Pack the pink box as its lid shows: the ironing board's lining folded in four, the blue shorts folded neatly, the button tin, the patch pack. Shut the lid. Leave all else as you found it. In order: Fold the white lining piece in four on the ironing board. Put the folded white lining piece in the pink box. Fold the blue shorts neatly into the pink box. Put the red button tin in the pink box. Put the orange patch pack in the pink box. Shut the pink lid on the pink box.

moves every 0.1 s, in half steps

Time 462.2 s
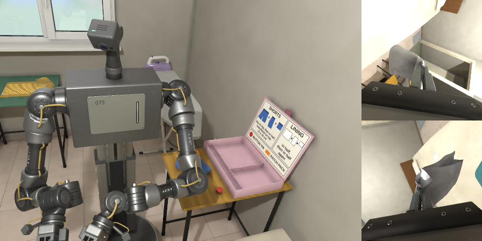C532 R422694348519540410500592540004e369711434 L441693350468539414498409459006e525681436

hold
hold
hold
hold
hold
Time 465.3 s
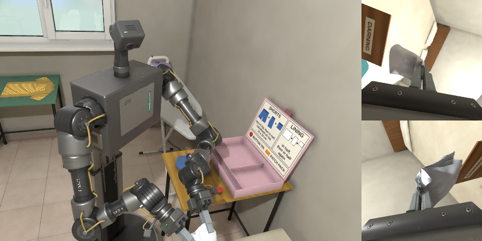C532 R529694376573540445474592531004e433711406 L541693390533539414525409468006e549681510

B501500511
B502500513
B502500515
B502500516
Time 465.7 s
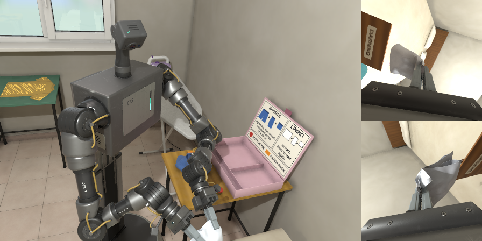C532 R534694380576540448472592529004e437711405 L547693394536539415526409469006e550681514

B502500517
B502500516
B501500514
B501500513
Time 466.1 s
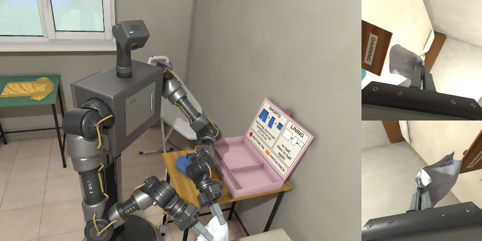C532 R541694384578540451471591528004e443711405 L553693399540539417528409470006e550681519

B501500512
B501500509
B501500505
hold
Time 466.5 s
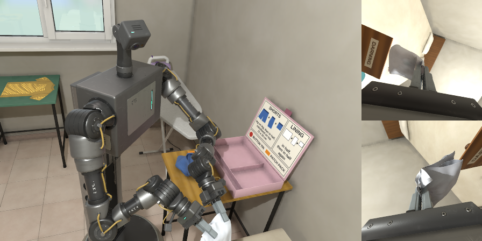C532 R545694387579540454470592527004e446711405 L556693402542539418529409471006e550681522

hold
hold
hold
hold
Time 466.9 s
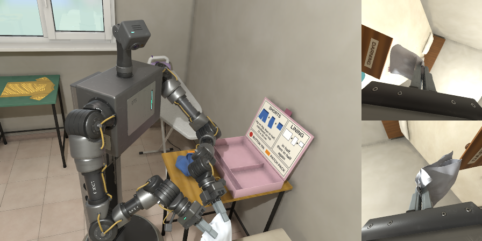C532 R545694387579540454470592527004e446711405 L556693402542539418529409471006e550681522

hold
hold
hold
hold
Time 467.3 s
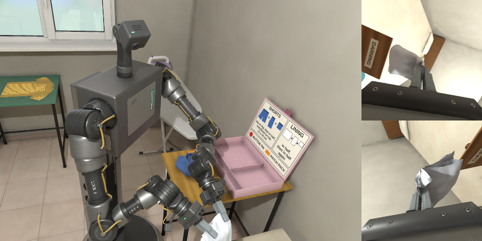C532 R545694387579540454470591527004e446711405 L556693402542539418529409471006e550681522

hold
hold
hold
hold
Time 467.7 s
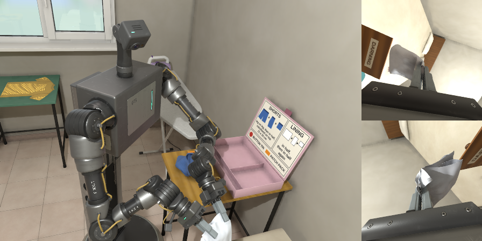C532 R545694387579540454470592527004e446711405 L556693402542539418529409471006e550681522

hold
hold
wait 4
B500500504
B500500513
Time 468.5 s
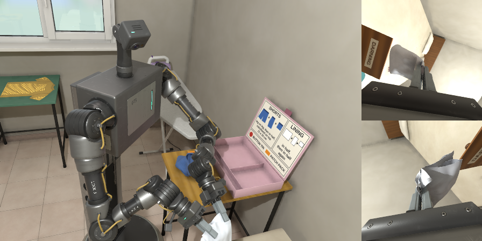C532 R545694387579540454470591527004e446711405 L556693402543539419529409471006e550681523

B500500526
R503500503 L503500503 B500500539
B500500550
B500500560
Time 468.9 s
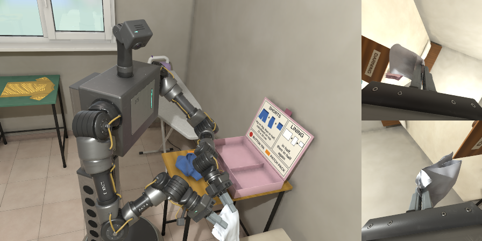C532 R558694400584540463467591524004e457711406 L567693416551540424532409474006e547681535

R501498503 L500498504 B500500566
B500500572
B500500574
R499500502 B500500575
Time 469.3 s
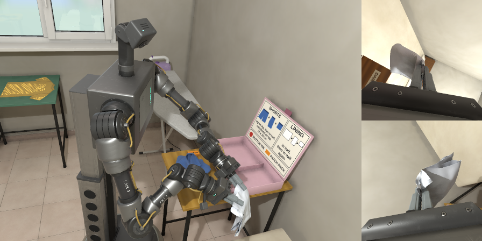C532 R577694427590540481463592516004e478711413 L583693445566540436536409481006e538681557

R499500502 L500500500 B500500574
B499500570
B499500564
B500500555
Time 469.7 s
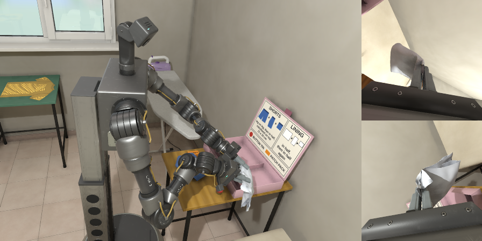C532 R590694458592540501460591508004e496711423 L592693477578539452540409490006e525681577

B500500544
B500500532
R500500496 L500500496 B500500519
B500500508
